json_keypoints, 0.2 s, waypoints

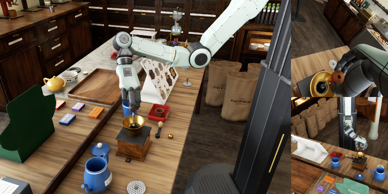R 639 122 259, 0 0 -100, -9 100 0, 31, tips 19 30 149, 31 80 150, 8 80 150, -13 52 67. Base. Camera 697 994 817, -11 -85 -52, -99 13 0
{"arm": {"points": [638.7, 121.9, 379.0, 641.4, 97.0, 258.9, 636.9, 147.6, 259.1], "thumb": [19.0, 29.9, 148.5], "index": [30.6, 79.6, 150.2], "middle": [7.7, 80.0, 149.5], "ring": [-13.5, 52.1, 67.0]}, "base": [0.0, 0.0, 0.000]}

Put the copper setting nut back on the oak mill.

{"arm": {"points": [637.9, 122.1, 369.9, 640.4, 104.0, 249.9, 637.0, 140.0, 249.9], "thumb": [20.9, 46.2, 144.5], "index": [29.1, 69.6, 147.5], "middle": [8.2, 73.2, 147.4], "ring": [-13.5, 52.2, 66.9]}}
